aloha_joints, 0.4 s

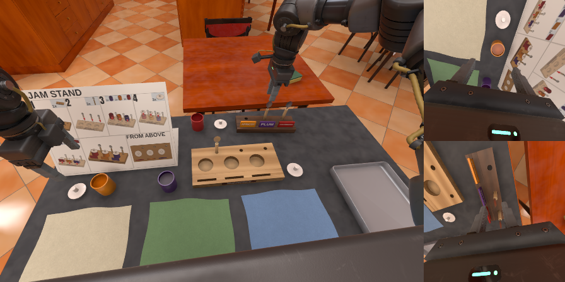R joints 111 21 -130 67 -68 31 52, 642 -301 159, -1 1 -100, 99 -12 -1, 32. L joints 136 48 -128 136 -68 19 -100, 390 321 212, 1 0 -100, 100 -3 1, 80. Torso joints 656. Base. Head -7 53. Camera 124 -9 584, 60 -7 -80, -12 -99 0
[2.369, 0.830, -2.228, 2.367, -1.184, 0.332, -1.738, 0.73, 1.945, 0.374, -2.271, 1.178, -1.179, 0.539, 0.906, 0.29, 0.656, 0.000, 0.000, 0.000, -0.121, 0.919]

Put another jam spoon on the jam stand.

[2.366, 0.830, -2.229, 2.367, -1.184, 0.329, -1.738, 0.73, 1.811, 0.391, -2.219, 1.148, -1.144, 0.422, 0.905, 0.29, 0.657, 0.000, 0.000, 0.000, -0.122, 0.919]
